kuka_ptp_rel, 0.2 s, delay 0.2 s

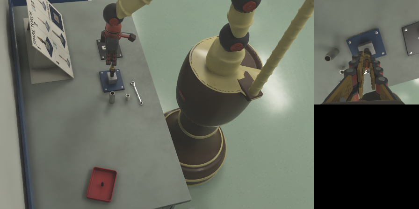R joints 20 7 32 97 0 45 7, 519 -173 159, -1 1 -100, -45 -89 0, 9. Torso joints 251. Base. Camera 932 759 1432, -33 -43 -84, -90 42 14

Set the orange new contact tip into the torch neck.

PTP_REL {A1 -0.04, A2 -0.19, A3 0.07, A4 0.22, A5 -0.70, A6 -0.09, A7 25.95}
GRIP(0.4)
